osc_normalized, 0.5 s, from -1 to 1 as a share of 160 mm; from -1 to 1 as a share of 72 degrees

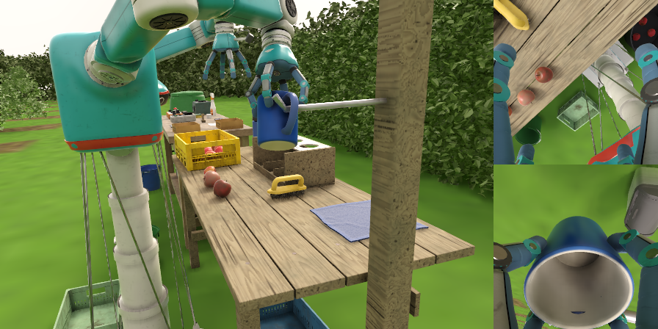R 326 -510 416, -20 -44 -88, 76 -64 14, 71, tips 0 -42 123, 45 0 123, 0 42 123, -39 0 123. L 355 -17 484, 0 0 -100, 0 -100 0, 126, tips 0 73 123, 73 0 123, 0 -73 123, -73 0 123. Camera 74 -1137 483, 27 93 -25, 95 -29 -5

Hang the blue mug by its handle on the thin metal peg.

[0.103, -0.031, -0.107, -0.227, -0.090, 0.033, 0.11, 0.000, 0.000, 0.000, 0.000, 0.000, 0.000, 0.000, 0.000, 0.000, 0.000, 0.000, 0.000, 0.000, 0.000, 0.000, 0.000, 0.000, 0.000, -1.00, 0.000, 0.000, 0.000, 0.000, 0.000, 0.000, 0.000, 0.000, 0.000, 0.000, 0.000, 0.000]
